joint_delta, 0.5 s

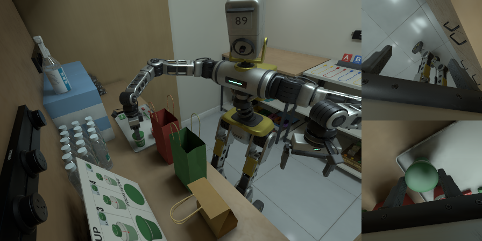R joints 101 45 -109 77 -80 80 -125, 528 -289 981, 0 0 -100, -41 -91 0, 61. L joints 105 95 -86 125 -80 106 -119, 291 395 1072, 0 0 -100, 50 -87 0, 110. Torso joints 445. Base. Camera 818 458 1574, -50 -65 -57, -74 66 -9

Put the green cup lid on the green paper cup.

R489501498501495489501511 B500500500
